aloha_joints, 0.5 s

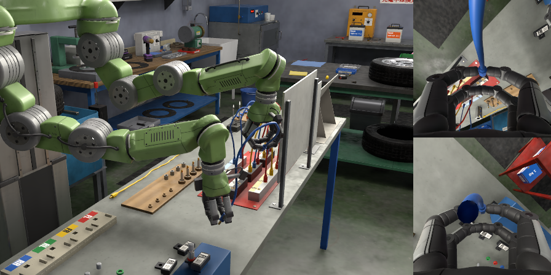R joints -23 24 45 34 43 -120 110, 604 30 119, 7 7 -100, 69 -73 0, 9, tips 18 -12 131, 18 13 131, -18 5 129, -18 -5 129. L joints 5 37 62 9 53 -145 99, 627 266 257, -7 7 -100, -68 -74 0, 9, tips 19 13 131, 18 -12 131, -18 -5 129, -18 5 129. Torso joints 800. Base. Camera 1062 -884 720, -45 83 -34, 88 48 1
[0.089, 0.641, 1.087, 0.159, 0.933, -2.537, 1.726, 0.07, 0.019, 0.013, 0.131, 0.018, -0.012, 0.131, -0.018, -0.005, 0.129, -0.018, 0.005, 0.129, -0.395, 0.420, 0.781, 0.586, 0.748, -2.089, 1.925, 0.07, 0.018, -0.012, 0.131, 0.018, 0.013, 0.131, -0.018, 0.005, 0.129, -0.018, -0.005, 0.129, 0.800, 0.000, 0.000, 0.000]

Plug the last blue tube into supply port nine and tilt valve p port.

[0.106, 0.135, 1.503, 0.303, 0.929, -2.362, 1.955, 0.00, 0.018, 0.002, 0.124, 0.017, 0.005, 0.120, -0.018, 0.008, 0.120, -0.018, -0.008, 0.120, -0.331, 0.410, 0.833, 0.580, 0.780, -2.132, 1.939, 0.00, 0.018, 0.007, 0.117, 0.016, -0.016, 0.107, -0.018, -0.021, 0.107, -0.018, 0.021, 0.107, 0.800, 0.000, 0.000, 0.000]
